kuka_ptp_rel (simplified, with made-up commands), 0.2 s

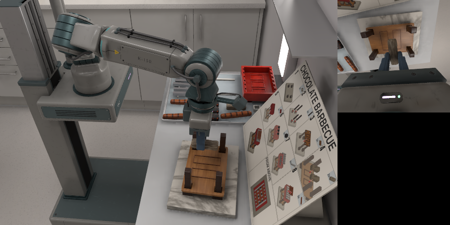R joints -105 -56 -114 70 -49 84 -10, 504 -422 1036, -1 1 -100, -9 -100 -1, 21. Torso joints 523. Base. Camera 521 -1031 1637, -12 76 -63, 99 12 -5

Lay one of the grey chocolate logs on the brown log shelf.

PTP_REL {A1 -0.38, A2 -1.54, A3 -0.73, A4 -0.98, A5 -0.93, A6 -0.71, A7 -0.65}
GRIP(0.5)
